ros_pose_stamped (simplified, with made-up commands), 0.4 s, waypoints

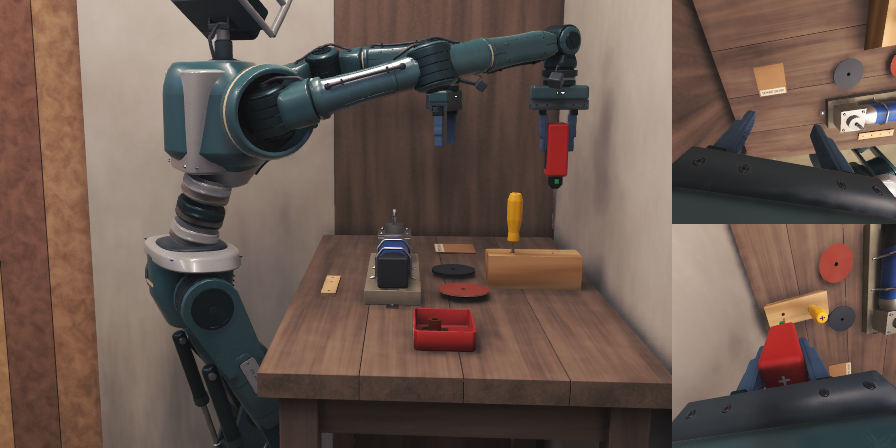R 615 -367 295, 1 0 -100, -86 52 -1, 42. L 583 2 278, 0 -1 -100, -78 -62 0, 78. Base. Camera -504 -1701 448, 42 89 -18, 91 -42 0
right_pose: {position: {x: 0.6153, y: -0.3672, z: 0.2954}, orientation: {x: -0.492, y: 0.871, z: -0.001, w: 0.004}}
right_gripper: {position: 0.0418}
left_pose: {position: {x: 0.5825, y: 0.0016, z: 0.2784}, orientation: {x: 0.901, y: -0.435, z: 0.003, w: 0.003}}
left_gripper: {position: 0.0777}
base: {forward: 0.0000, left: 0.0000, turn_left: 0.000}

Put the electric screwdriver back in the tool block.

right_pose: {position: {x: 0.6167, y: -0.3682, z: 0.2695}, orientation: {x: -0.506, y: 0.862, z: 0.000, w: 0.004}}
right_gripper: {position: 0.0319}
left_pose: {position: {x: 0.5818, y: 0.0016, z: 0.2788}, orientation: {x: 0.901, y: -0.435, z: 0.003, w: 0.003}}
base: {forward: -0.0001, left: -0.0001, turn_left: 0.000}
